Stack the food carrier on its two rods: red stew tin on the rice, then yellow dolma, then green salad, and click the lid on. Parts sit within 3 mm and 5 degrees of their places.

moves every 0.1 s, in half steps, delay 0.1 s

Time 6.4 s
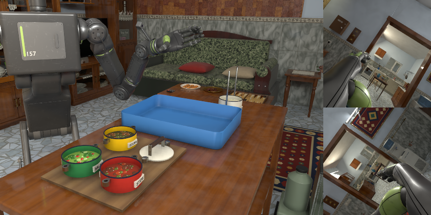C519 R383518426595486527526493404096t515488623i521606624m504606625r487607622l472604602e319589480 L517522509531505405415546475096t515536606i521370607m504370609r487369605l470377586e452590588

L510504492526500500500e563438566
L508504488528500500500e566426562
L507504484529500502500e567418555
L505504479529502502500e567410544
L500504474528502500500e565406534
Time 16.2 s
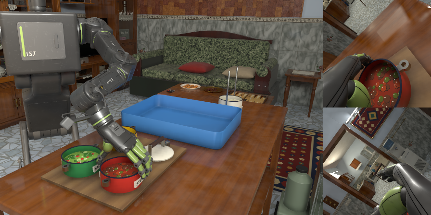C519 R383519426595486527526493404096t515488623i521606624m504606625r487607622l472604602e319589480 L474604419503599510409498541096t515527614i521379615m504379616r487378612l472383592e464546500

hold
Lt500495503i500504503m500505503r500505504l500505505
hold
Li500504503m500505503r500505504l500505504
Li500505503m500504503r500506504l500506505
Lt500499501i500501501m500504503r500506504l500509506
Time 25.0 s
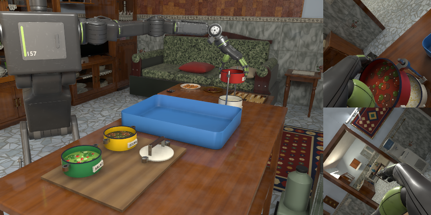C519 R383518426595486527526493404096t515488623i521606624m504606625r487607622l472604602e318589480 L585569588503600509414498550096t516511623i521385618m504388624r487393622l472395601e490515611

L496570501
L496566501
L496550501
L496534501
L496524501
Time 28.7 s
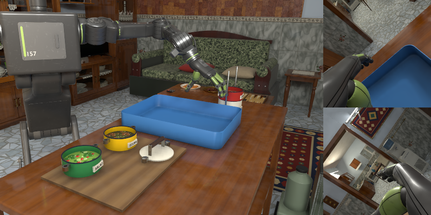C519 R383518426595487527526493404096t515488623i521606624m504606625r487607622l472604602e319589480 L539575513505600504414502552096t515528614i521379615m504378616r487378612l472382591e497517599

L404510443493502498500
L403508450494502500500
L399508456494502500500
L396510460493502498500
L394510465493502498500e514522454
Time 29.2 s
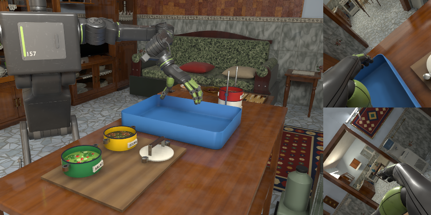C519 R383518426595487527526493404096t515488623i521606624m504606625r487607622l472604602e319589480 L514578499506600497415506553096t515528614i521379615m504378616r487378612l472382591e501522591

L392510467494504500500e513522445
L392508467493504498500e512524433
L393510469493502498500e508538424
L395508469e507544413
L392510467496502501500e496548398
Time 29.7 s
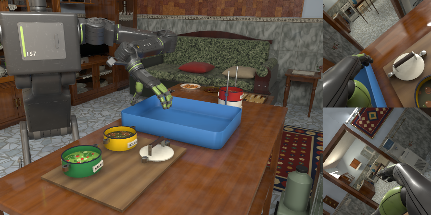C519 R383518426595486527526493404096t515488623i521606624m504606625r487607622l472604602e319589480 L486581490507599490416511554096t515528614i521379615m504378616r487378612l472382591e504530575

L398510465496502500500e488548393
L409510465e480544394
L430506470
L454502475
L476500488
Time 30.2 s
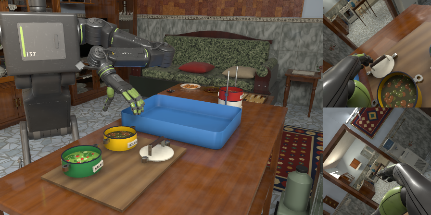C519 R383519426595486527526493404096t515488623i521606624m504606625r487607622l472604602e319590480 L463583481507599488417513554096t515528614i521379615m504378616r487378612l472382591e500541548

L492500497
hold
hold
hold
hold
L501498502
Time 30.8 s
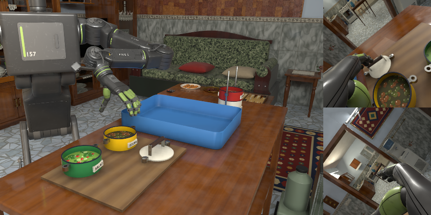C519 R383518426595486527526493404096t515488623i521606624m504606625r487607622l472604602e319590480 L462583480507599488417512554096t515528614i521379615m504378616r487378612l472382591e499543544

L503498503
hold
hold
hold
L500508500504500500500
L501520497509500501500
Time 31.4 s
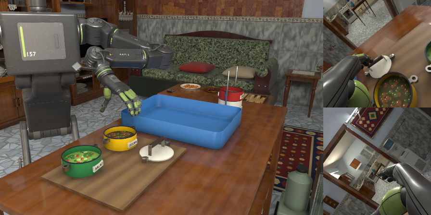C519 R383518426595486527526493404096t515488623i521606624m504606625r487607622l472604602e319590480 L462583480507599488417512554096t515528614i521379615m504378616r487378612l472382591e499543545

L504532494516500502500
L506540493522498502500
L506544493522498502500
L506546493520500503500
L503542497512500502500e492510490
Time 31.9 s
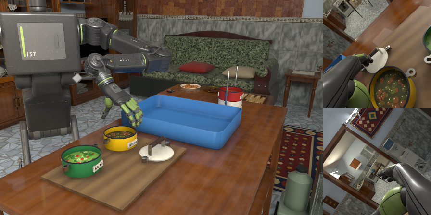C519 R383519426595486527526493404096t515488623i521606624m504606625r487607622l472604602e319590480 L463593478505600504416503555096t515528614i521379615m504378616r487378612l472382591e497545541

R499498503 L502538499504500500500e497506497
L501532502
L499526503
L499514503
hold
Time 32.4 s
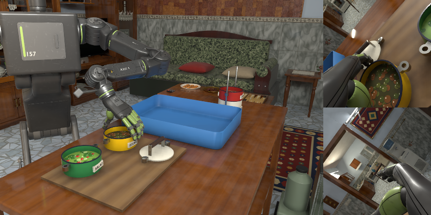C519 R383519426595486527526493404096t515488623i521606624m504606625r487607622l472604602e319590480 L464603478505599510416499555096t515528614i521379615m504378616r487378612l472382591e496548540

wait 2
Lt500496502i500505504m500505504r500504503l500502502
hold
Li500506504m500506504r500504503l500502502
Lt500498502i500507504m500506504r500504503l500503503
L498498501t500498501i500501500m500506503r500504503l500503503
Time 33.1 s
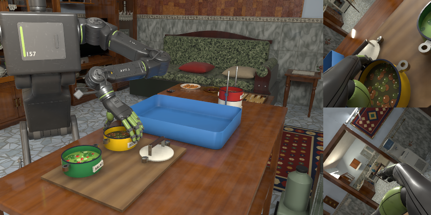C519 R383519426595486527526493404096t515488623i521606624m504606625r487607622l472604602e319590480 L464603478505599509416499555096t515524616i521383618m504383620r488382615l472384593e496548541

Lt500498501m500506503r500504503l500503503
Lt500497502i500499499m500506503r500505503l500504504
Lt500496502m500505503r500505503l500505503
Lt500496502m500505502r500505503l500504503
Lt500500499m500501500r500504502l500505504
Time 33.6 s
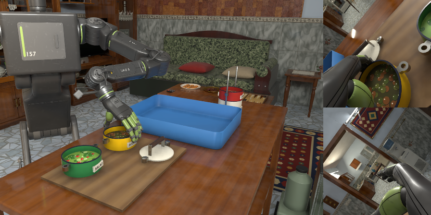C519 R383519426595486527526493404096t515488623i521606624m504606625r487607622l472604602e319590480 L464603478505599509416499555096t515521619i521385618m504391624r488389619l472390598e496548540

Lt501489503i500507502m500505500
Lt501475506i500513505m500509501
Lt501466506i499518505m500513501
Lm500514502
L501496502t500468504i499519505m500518502r500502500l500501500
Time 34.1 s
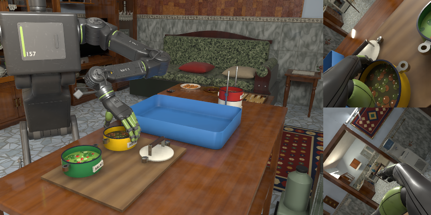C519 R383519426595486527526493404096t515488623i521606624m504606625r487607622l472604602e319590480 L464603478505599509416499555096t515514621i521388620m504391624r488393621l472397603e496548540

L501490502
L503476501t499469503l500499500
L504456505i499519506m501519502r500507502
L516438513
L535420523t497471503i499521506m501521502
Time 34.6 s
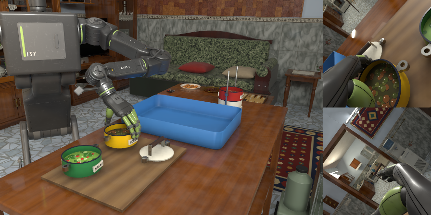C519 R383519426595486527526493404096t515488623i521606624m504606625r487607622l472604602e319590480 L465599478504599510416498555096t516512622i521387619m504389624r487394621l472398603e497546541

L556416532
L572420536
L583432536t495471502r501506501e524446581
L589440534e516450584
L592446532500498500500e510456584
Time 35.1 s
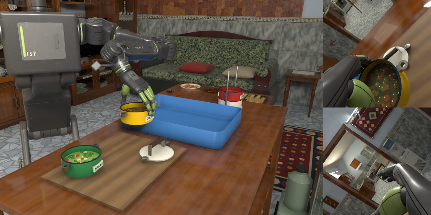C519 R383518426595486527526493404096t515488623i521606624m504606625r487607622l472604602e319589480 L480580486505599510416499555096t517513622i521387619m504389624r487394621l472397603e503534557

L595448533e504458580
L597452533t494472502i499523507r502507502
L596456535497498499500
L596456535t493473502r502508502
L597460539
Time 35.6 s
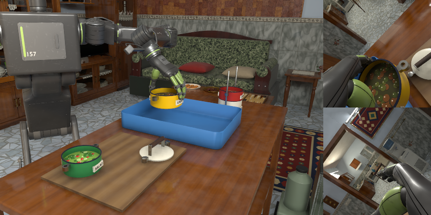C519 R383519426595486527526493404096t515488623i521606624m504606625r487607622l472604602e319590480 L506568495504599509416498554096t516513622i522386619m504388624r487393621l472397603e504524578

L594462542500498500500
L592462547m502523503
L590462553497498499500
L586462560497496499500
L580464567
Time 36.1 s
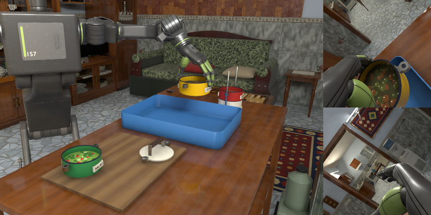C519 R384519426595487527526493404096t515488623i521606624m504606625r487607622l472604602e319590480 L532559506503600509415498553096t514513622i522386619m504388625r487393621l472397603e501520591

L574466572t495475502i497524506m501524502
L570468580498498501500
L564470586
L558472591499498498500
L552474593499498498500
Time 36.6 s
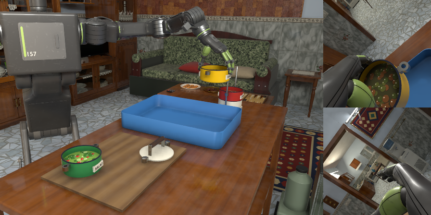C519 R384519426595487527526493404096t515488623i521606624m504606625r487607622l472604602e319590480 L553551526502600508414497551096t514513622i522387619m504388625r487393621l472397603e496516602

L547474596e481500533
L544474599500498500500e479498530
L541478602500496500500t496476502i496523506m502524502r503509502e482498526
L539480603
L538480601
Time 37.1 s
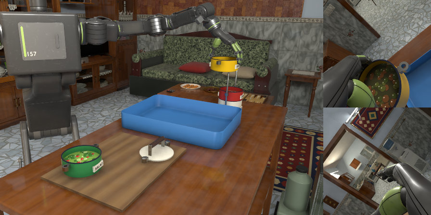C519 R384519426595487527526493404096t515488623i521606624m504606625r487607622l472604602e319590480 L566546552501600507413497550096t514513622i522387619m504388625r487393621l472397603e490515611

L540482600
L541486598
L541490593
L540498579t497476502i496524506
L534506560
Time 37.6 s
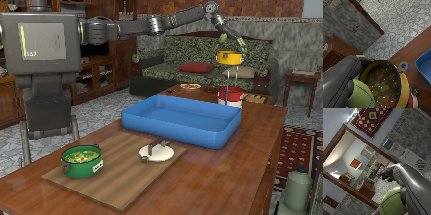C519 R383518426595487527526493404096t515488623i521606624m504606625r487607622l472604602e319590480 L578543579501600507413498549096t514513622i522387619m504388625r487393621l472397603e489515612

L524516540
L513528521
L506524509
hold
L497498499
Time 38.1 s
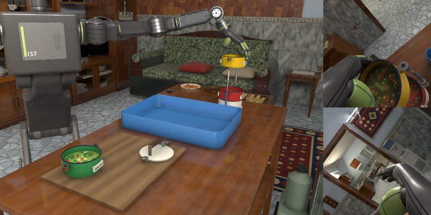C519 R384518426595487527526493404096t515488623i521606624m504606625r487607622l472604602e318590480 L585549589501600507413497549096t515513622i522387619m504388625r487393621l472397603e491516609

hold
hold
Lt497476502i496525506r503510502
L496494500
L493494498
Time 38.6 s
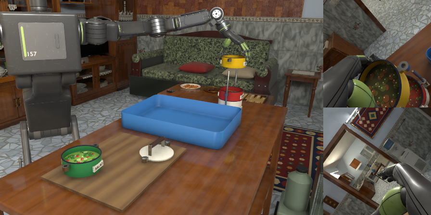C519 R383518426595487527526493404096t515488623i521606624m504606625r487607622l472604602e318590480 L585549589501600507413498549096t515513622i522387619m504388625r487393621l472397603e491516609

hold
L496494500
hold
hold
L500508494
L502522493501498502500
